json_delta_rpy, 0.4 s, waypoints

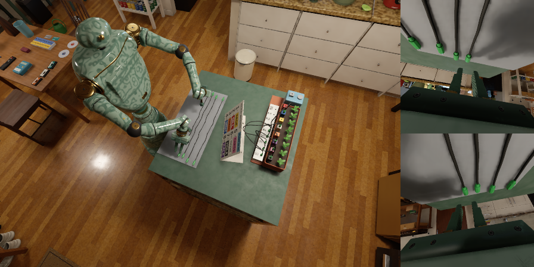R 513 -255 946, 0 -70 -71, 100 2 -2, 22. L 511 266 946, 0 71 -70, -100 1 1, 23. Base. Camera 903 -537 2093, -24 36 -90, 91 39 -9

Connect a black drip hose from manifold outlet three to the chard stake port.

{"right": {"position": {"x": 0.1, "y": -4.4, "z": -42.3}, "rotation": {"roll": 0.5, "pitch": -0.5, "yaw": -1.0}}, "left": {"position": {"x": 2.1, "y": 8.1, "z": -42.8}, "rotation": {"roll": -0.2, "pitch": -0.1, "yaw": 0.5}}, "base": {"forward": 0.1, "left": -0.1, "turn_left": 0.0}}
